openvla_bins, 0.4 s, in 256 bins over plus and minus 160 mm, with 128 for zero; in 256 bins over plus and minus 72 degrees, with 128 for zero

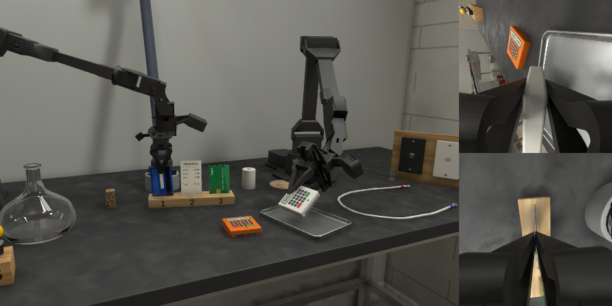R -171 42 940, -2 96 29, -16 -29 94, 0. L 153 96 880, -62 67 -40, 42 72 56, 17. Camera 344, 1 -98 -22

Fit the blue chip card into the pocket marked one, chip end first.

132 132 130 127 126 134 0 128 128 128 128 128 128 28
